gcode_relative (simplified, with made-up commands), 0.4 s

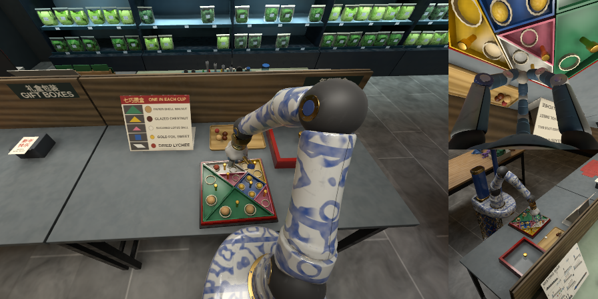R 514 85 91, 19 11 -97, -5 99 10, 17, tips 0 -17 145, 13 8 146, -15 8 145. Base. Camera 18 147 750, 65 -3 -76, -5 -100 0

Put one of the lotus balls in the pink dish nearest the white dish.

G91 G1 X-33.6 Y-11.9 Z-32.2 A-0.1 B0.1 C9.4 S2.1
